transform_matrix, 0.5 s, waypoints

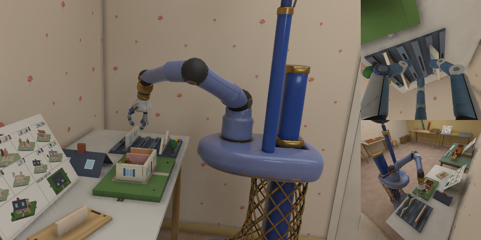R 531 -45 151, 20 -28 -94, 67 -66 34, 42, tips 0 -29 147, 25 15 147, -25 14 147. Base. Camera 157 1310 522, 12 -96 -24, -99 -14 5
matrix: 0.718 0.666 0.204 0.531 0.694 -0.662 -0.282 -0.045 -0.052 0.344 -0.937 0.151; gripper: 0.042; thumb: 0.000 -0.029 0.147; index: 0.025 0.015 0.147; middle: -0.025 0.014 0.147
base: 0.000 0.000 0.000

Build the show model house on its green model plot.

matrix: 0.971 0.164 0.175 0.550 0.201 -0.955 -0.218 -0.082 0.132 0.247 -0.960 0.137; gripper: 0.043
